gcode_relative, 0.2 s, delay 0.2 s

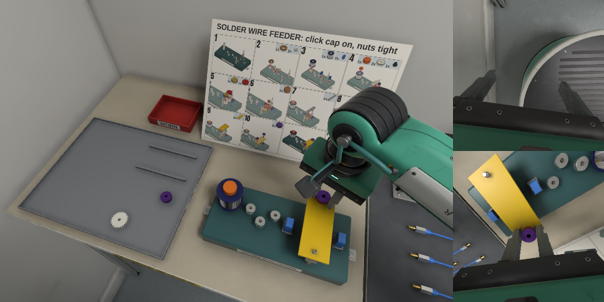R 526 -300 970, 0 0 -100, 47 88 0, 26. L 185 246 433, 16 -1 -99, -20 -98 -2, 110. Camera 262 -185 1434, 58 16 -80, 22 -97 -3

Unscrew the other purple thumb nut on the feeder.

T1 G91 G1 X-0.1 Y-0.3 Z0.1 A-0.2 B0.4 C25.0 S0.0
